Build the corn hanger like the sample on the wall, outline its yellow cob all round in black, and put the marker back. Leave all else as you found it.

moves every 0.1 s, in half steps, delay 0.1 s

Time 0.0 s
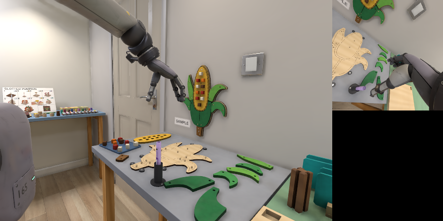C508 R499511379500600500595500531081t513490603i518589604m503590605r489590602e444463303

hold
B500500503
B501500512
B503501525
B505502538
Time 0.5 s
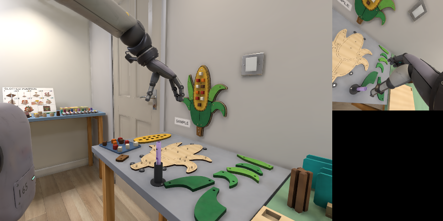C508 R498511381500600500594500534081t513490603i518589604m503590605r489590602e444463303

R501500503 B506502549
B507502559
B508502567
B509503573
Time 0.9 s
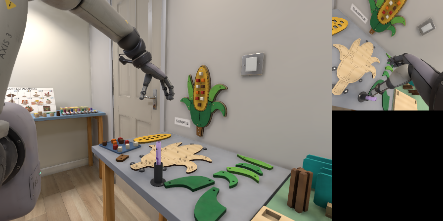C508 R490511397500600500588500548081t513490603i518589604m503590605r489590602e448463311

B509503576
B509503578
B509503578
B509503576
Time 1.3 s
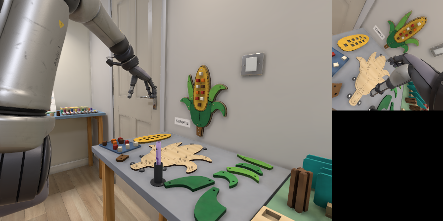C508 R474511417500600500575500566081t513490603i518589604m503590605r489590602e452463324

B509503571
B508503564
B507502555
B505502545
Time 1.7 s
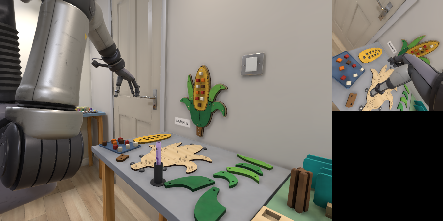C508 R455511433500600500560500580081t513490603i518589604m503590605r489590602e453463337

B504501533
B502501521
B501500509
hold
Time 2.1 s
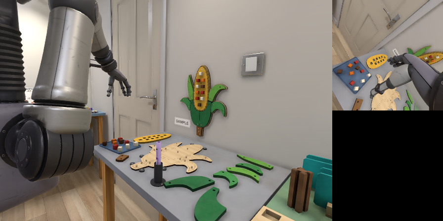C508 R446511438500600500553500585081t513490603i518589604m503590605r489590602e452463344

hold
hold
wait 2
Rr500499500
Ri501500500m501500500r500483501
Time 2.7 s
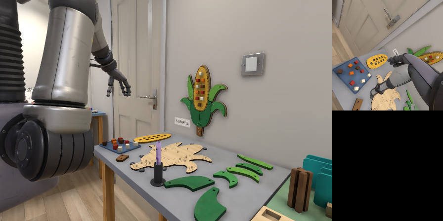C508 R446511438500600500553500585081t513490603i518589604m503590605r489590602e452463344

Ri502500500r501456489
Rm502500500r502448464
Rr502466456
Rr501489467
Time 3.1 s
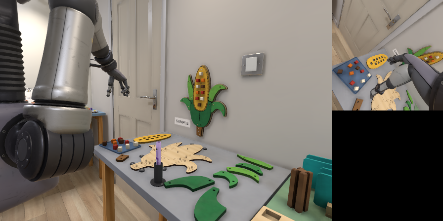C508 R446511438500600500553500585081t513490603i520589604m505590605r491537579e452463344

hold
Rr500500495
R499502502t500504501i500494501m500496500
R505518507t500512501i500485501m500488500e510504510
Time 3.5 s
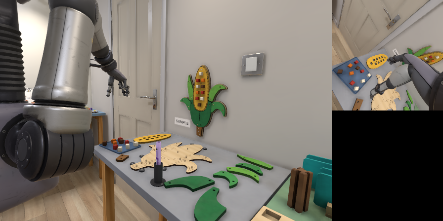C508 R446511438500600500553500585081t513490603i520589604m505589605r491534556e452463344

R510538515m500488500e522508522
R517566523t500512500i500489500m500488500e540514534
R523586524t500510500i500496500m500489500e550518542
R526604510t500506500i500495500m500495500e541514530
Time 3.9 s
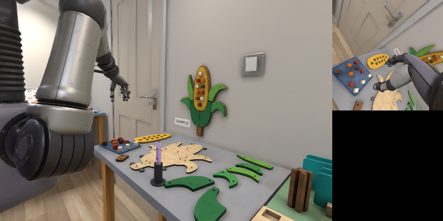C508 R448518440500600500553500585058t513504604i520572605m505575605r491534555e456464347

R527610488500496500500t500502500i501500500m500500499e528508511
R524598465500474500500t500510499i500495499m500496499r500500499
R518576453500448500500t500502500i500499500m500498500r501500500
R514552451500428500500t500510499i499494500m500494500r500500499
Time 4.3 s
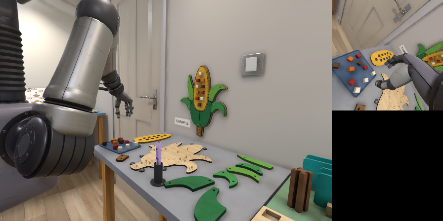C508 R453536438500600500546500589045t513512604i520568605m505570605r491534555e462466350

R510538453500420500500t500497500i500501500m500500501r500500501
R509532459500418500500
R506528464500416500500m500502500e640564480
R507526467500416500500e639582486
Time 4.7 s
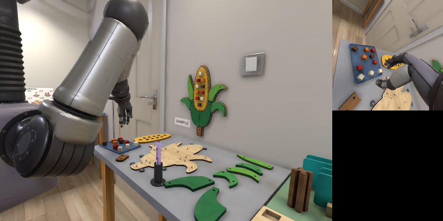C508 R455543430500600500501500600045t513511604i520568605m505568606r492534556e479469344

R507526467500416500500e625592490
R507526467500416500500
R505526466500416500500
R507528467500416500500
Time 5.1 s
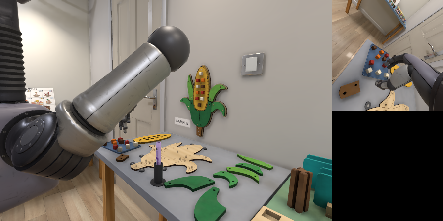C508 R456547424500600500453500588047t513510604i520569605m505569605r492534556e501483342

R507530467500416500500
R505534466500414500500
R505538466500416500500
R504548468500428500500
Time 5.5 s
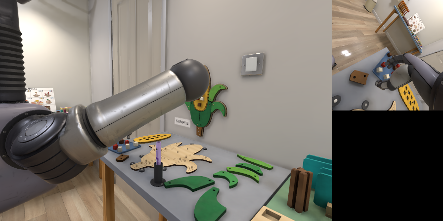C508 R457553419500600500417500555047t513510604i520569605m505569605r492534556e512499343

R505558471500442500500
R502558480500464500500
R500552488
R498534496
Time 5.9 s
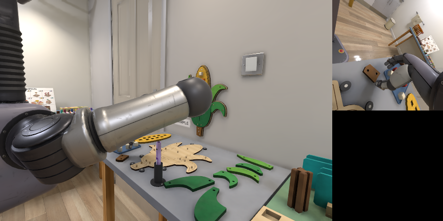C508 R458562414500600500404500526047t513510604i520569605m505569605r492534556e515508346

hold
hold
hold
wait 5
R497498501
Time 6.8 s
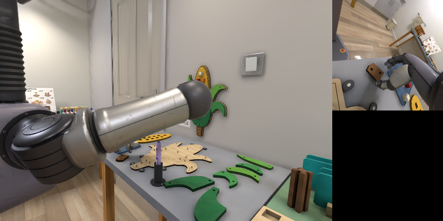C508 R458566414500600500403500525047t513510604i520569605m505569605r492534556e515509346

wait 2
R497512498e503512502
R497526498
R498534499
R498532499
R498522499
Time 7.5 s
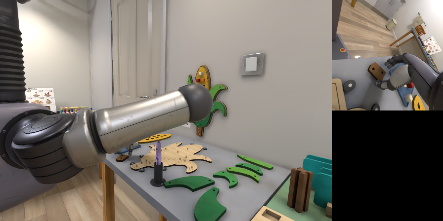C508 R458569414500600500403500526047t513510604i520569605m505569605r492534556e515511347

hold
hold
hold
Rt500505500i500496500m500496500
Rt500506500i500495500m500495500
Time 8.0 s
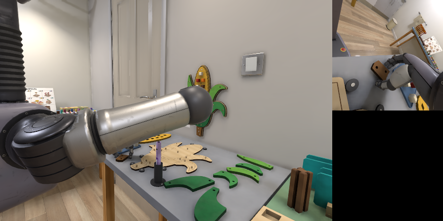C508 R458572414500600500403500526047t513510604i520569605m505569605r492534556e516512347

Ri500495500m500495500
Rt500504500i500495500m500495500
Rt500503500i500496500m500495500
Rt500503500i500496500m500495500
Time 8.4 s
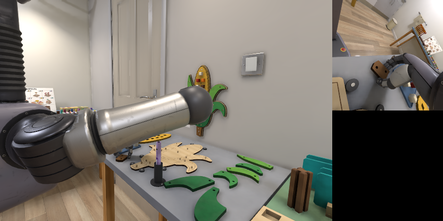C508 R458572414500600500403500526034t513516604i520562605m505562605r492534556e516512347

Rt500499500i500496500m500500501
Ri500496500m500501500
Rt500503500i500499500m500498500
Rt501510499i500499500m500495499r500500498
